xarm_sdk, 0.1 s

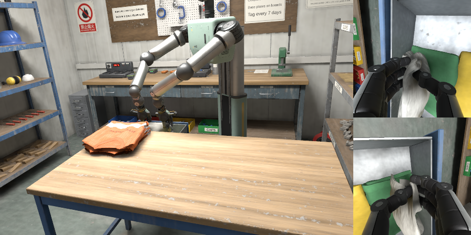R 462 -272 756, -28 -31 -91, -70 -58 41, 3, tips 0 -7 143, 23 5 144, 0 15 148, -23 9 146. L 353 -140 755, -35 -25 -90, 66 62 -43, 8, tips 0 9 142, 23 -11 146, 0 -17 147, -23 -12 145. Base. Camera 1151 1486 1449, -45 -83 -33, -86 50 -8
right.set_servo_cartesian([462.2, -272.0, 756.0, 155.5, -3.3, -48.9])
right.set_gripper_position(23)
right.move_thumb(0.0, -6.6, 142.6)
right.move_index(23.0, 5.4, 144.3)
right.move_middle(0.0, 14.6, 148.2)
right.move_ring(-23.0, 9.2, 145.7)
left.set_servo_cartesian([353.4, -139.8, 755.4, -154.8, -2.9, 131.9])
left.set_gripper_position(54)
left.move_thumb(0.0, 8.8, 141.8)
left.move_index(23.0, -11.3, 145.5)
left.move_middle(0.0, -16.9, 146.9)
left.move_ring(-23.0, -11.7, 145.2)
base.move(0.0, 0.0, 0.0)

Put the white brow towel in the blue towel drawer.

right.set_servo_cartesian([470.9, -264.6, 751.3, 156.3, -3.0, -48.9])
right.set_gripper_position(0)
right.move_thumb(0.0, -1.2, 140.7)
right.move_index(23.0, 5.4, 145.0)
right.move_middle(0.0, 5.6, 144.4)
right.move_ring(-23.0, 6.1, 144.8)
left.set_servo_cartesian([362.5, -132.2, 750.9, -155.8, -3.0, 131.9])
left.set_gripper_position(0)
left.move_thumb(0.0, 2.9, 139.4)
left.move_index(23.0, -8.3, 144.8)
left.move_middle(0.0, -8.8, 144.2)
left.move_ring(-23.0, -8.4, 144.0)
base.move(0.1, 0.0, 0.0)
